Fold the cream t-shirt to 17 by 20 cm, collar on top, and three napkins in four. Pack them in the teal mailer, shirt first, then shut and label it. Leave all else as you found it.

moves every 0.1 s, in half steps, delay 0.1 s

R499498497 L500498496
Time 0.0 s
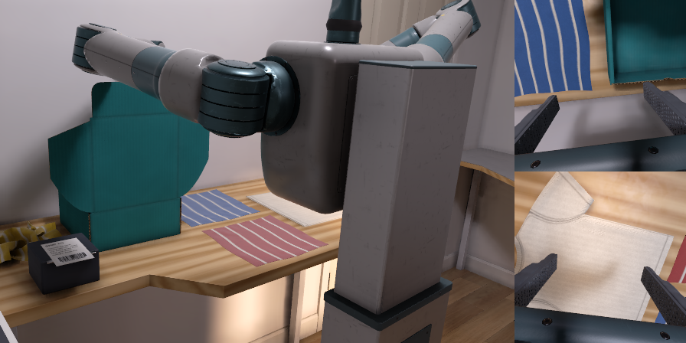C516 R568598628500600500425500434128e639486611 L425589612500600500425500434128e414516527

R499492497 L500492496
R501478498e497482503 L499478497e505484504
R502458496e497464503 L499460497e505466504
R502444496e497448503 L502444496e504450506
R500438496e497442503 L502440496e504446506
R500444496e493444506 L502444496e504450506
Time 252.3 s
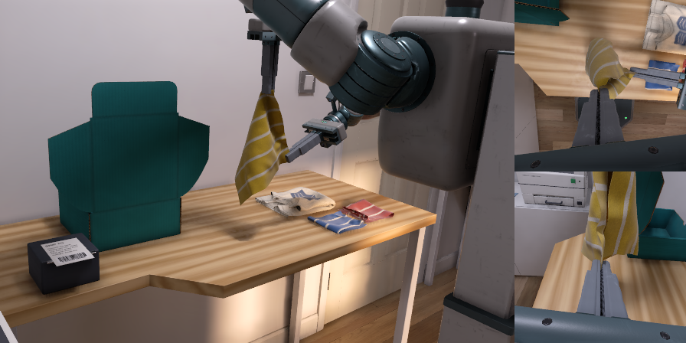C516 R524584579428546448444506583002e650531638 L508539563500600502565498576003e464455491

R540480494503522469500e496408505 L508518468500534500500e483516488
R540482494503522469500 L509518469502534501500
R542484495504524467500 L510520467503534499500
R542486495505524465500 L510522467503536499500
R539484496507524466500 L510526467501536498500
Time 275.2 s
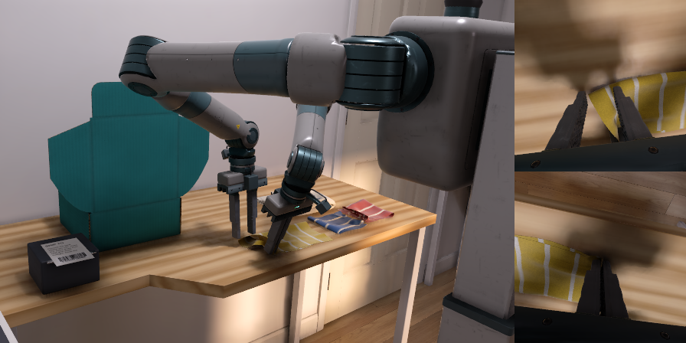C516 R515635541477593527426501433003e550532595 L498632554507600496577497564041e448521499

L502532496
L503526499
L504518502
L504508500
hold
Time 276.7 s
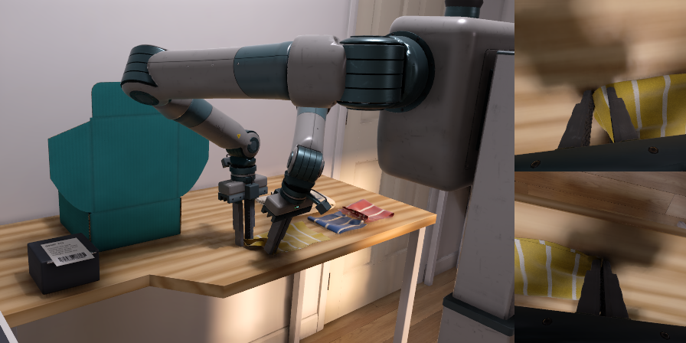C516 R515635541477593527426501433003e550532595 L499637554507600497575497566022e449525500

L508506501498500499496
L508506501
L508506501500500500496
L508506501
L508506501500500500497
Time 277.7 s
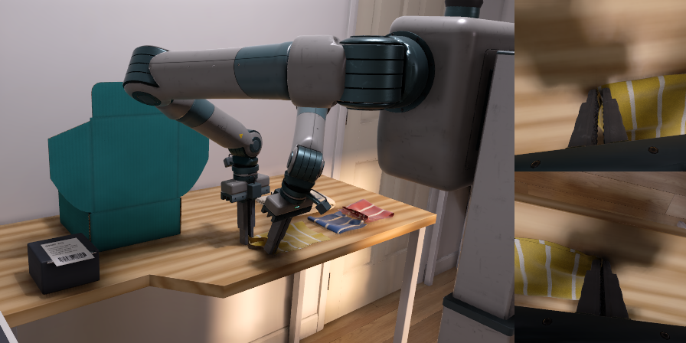C516 R515635541477593527426501433003e550532595 L500637555507600497575497566008e450525501

L506506501
hold
hold
R505484502497500503500 L506488501495500502500e509488519
R508470506493500506500 L509470504491500505500e513474530
R516456514489500510500 L518452513487500510495e524460550
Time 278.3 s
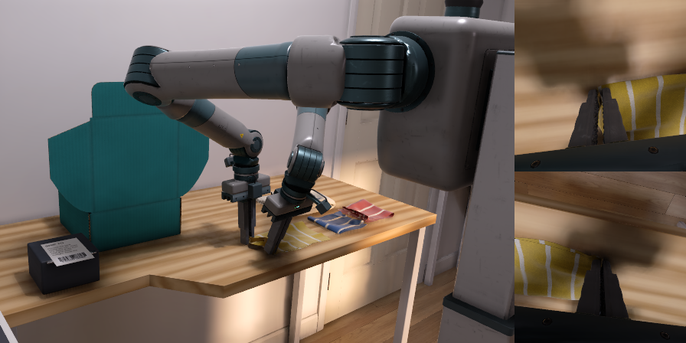C516 R515635541476593527426501433003e550532595 L501637555507600496575497566007e450525502

R526448520486500511500 L528442521484500511500
R536448527484498511500 L538442528484500512500
R543452530484500511500 L543448532482498512500
R546458534484500511500 L547454536484498512500
R547464536484500511500 L550462540484498511500
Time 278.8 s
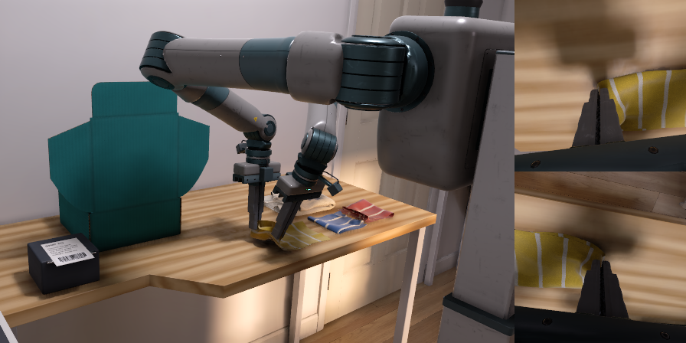C516 R520626546470594518427489433003e559526607 L506627559500599486575509566002e456518514

R550472540484500511500 L553468543484500511500
R554480542485500509500 L555474544484500511500
R555486544487500510500 L557482545486500511500
R556492542487498510500 L557488545486498511500
R556498542486498511500 L557496543486498511500
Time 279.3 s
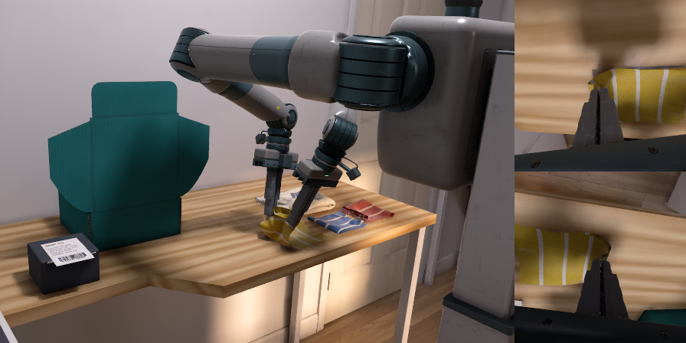C516 R530620554463593508428477435003e577524622 L516621568493597475573522565002e470515530

R554506542484500511500e634524562 L557502545486498511500
R554512542484500511500e651546554 L555510544486500511500
R553520539485500509500e661558548 L554518542484500511500
R549526537486500511500e666566535 L550526540484500511500
R545534536486500511500e664568521 L547534536484498511500
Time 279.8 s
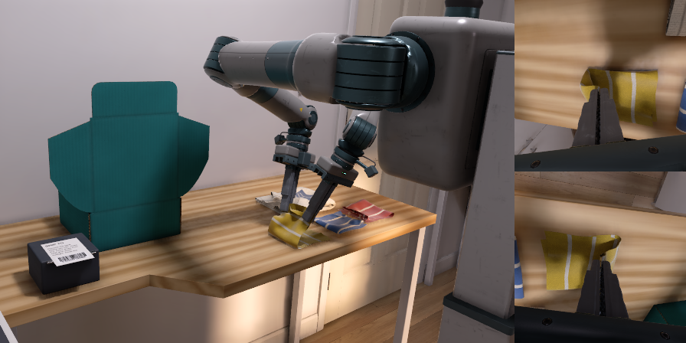C516 R540622563457590498430465437003e604530634 L527622578486593465570534562002e487520544

R541544531484500512500e662564511 L543542532485498513500
R536548527484500512500e649562499 L536548527485500513500e599580533
R526546520486500511500e621552493 L526544520486500511500e584578522
R518536513490500509500e588542489 L517538512490500509500
R508522506493500506500 L507524503
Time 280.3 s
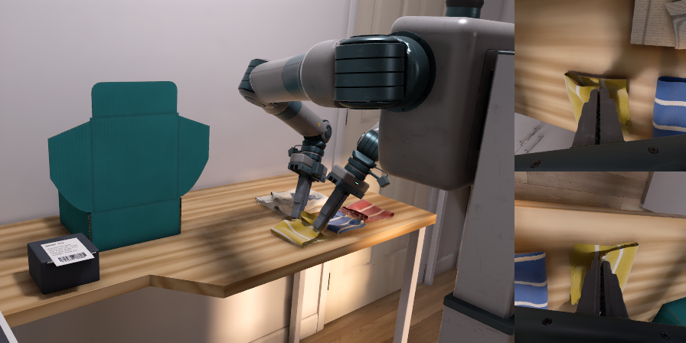C516 R549630569450586488433453442003e634543637 L535630585479586454567547558002e507533553

hold
R501504498
hold
hold
hold
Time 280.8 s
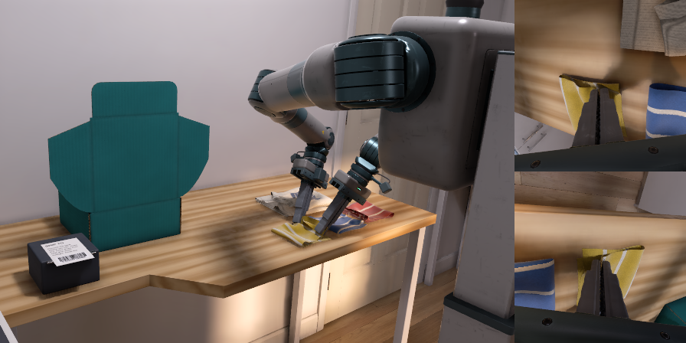C516 R550633570448584486435450443003e641547635 L536634586477585452565550557002e511537554

hold
hold
R498498495
L497496497
hold
hold
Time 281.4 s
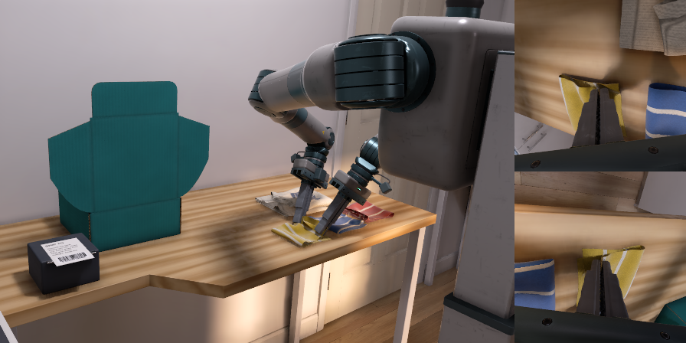C516 R550634570448584486435450443003e641547635 L536634586477585452565550557002e511537554

hold
R501498498500500500507 L501498498500500500510
R504496500500500500515e512502499 L504496500500500500516
R510494507503500497500e511496500 L511496505503500497500
R517494512508500492500e504492502 L517494510508500492500
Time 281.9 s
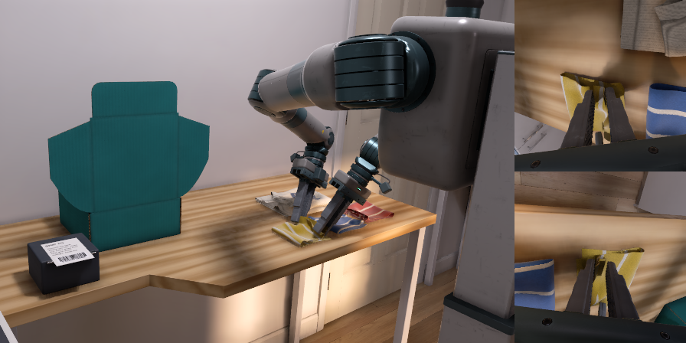C516 R550633570448584486435450443018e641547635 L536633586478585452565550557018e511537554

R521496516514500484500e480482506 L521496516513500486500
R523496517519500478500e457476509 L522496519518500480500
R525494518522500475500e439472508 L522494519522500475500
R524488520524500471500e431468508 L522488519524500471500
R522472519523500473500e427458507 L523470517523500473500
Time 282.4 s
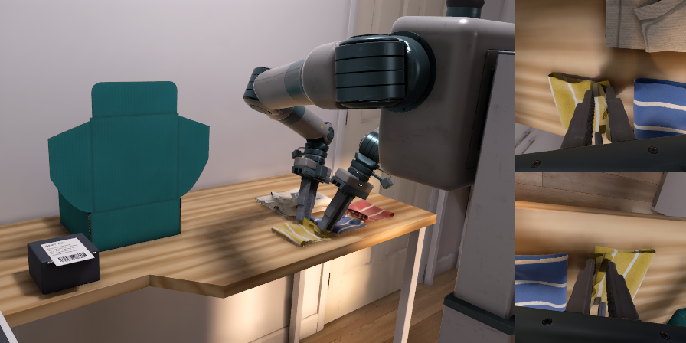C516 R554633574457590493430462439018e637544636 L540633589486590460570538561018e506535552

R524454515523500473500 L519452515522500475500
R526448516519500478500 L500444504522500479500
R531452518514502478500 L476444494523500482500
R538456523510504478500 L453444477524500485500
R542458530508504477500 L439442464526500485500
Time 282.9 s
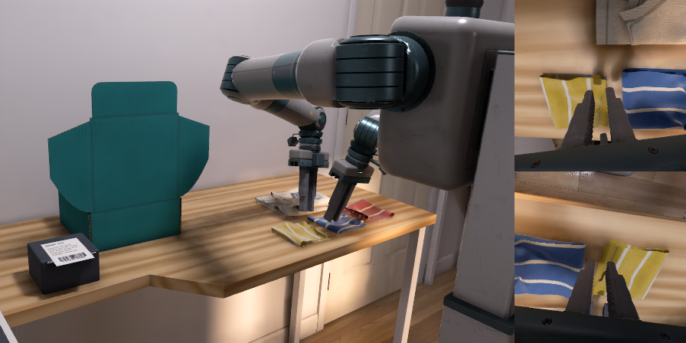C516 R559625578473596507425483436018e625535638 L542625592501597475575516565018e492528546

R546462534504506476500 L431442449526504490500
R546468538499510478500 L428444440522506495500
R541472545494514480500 L428448431519508502500
R535476553488516482500 L427452428515508507500
R529480559486516483500 L429458424512510508500
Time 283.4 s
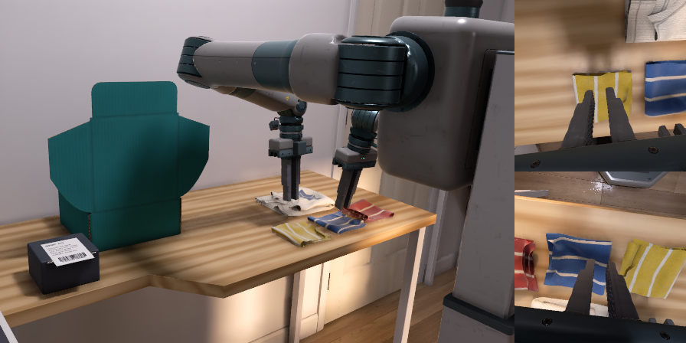C516 R567618585488599509421496439018e628525640 L528614583506599492577500564018e469518530

R521482560485514485500e548456501 L429462423509510509500
R514486552488512488500 L441470432508508508500
R511488540491510490500 L455476445506506507500
R507492523 L472484464
hold
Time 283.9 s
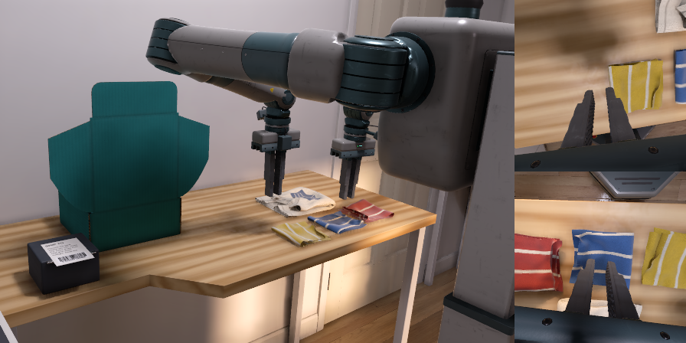C516 R572615597499600501415499448018e638517640 L515607569501600500581500559018e457511514

hold
hold
hold
hold
R500498504500510500500 L493494486500502500500
R501496513500520500500 L488488473500504500500e487488479
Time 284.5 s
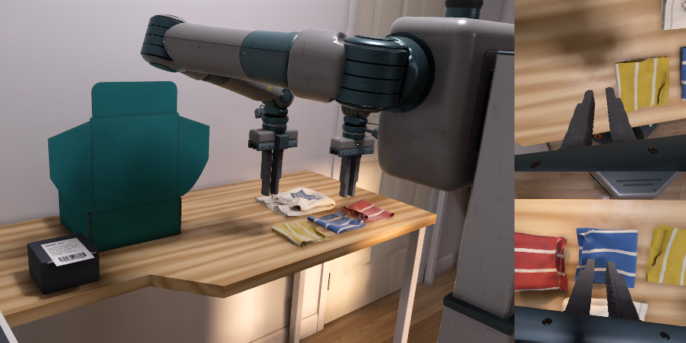C516 R572615598500600500414500449018e639516640 L513606567500600500581500559018e455510512

R499496522500532500500 L479482458500506500500e476480461
R499494526502540501505 L475478447500508500500
R498494530502546501500 L471478443500510500500
R500492530500548500500 L471478441500510500500
R497492531500550500500 L471478443500512500500
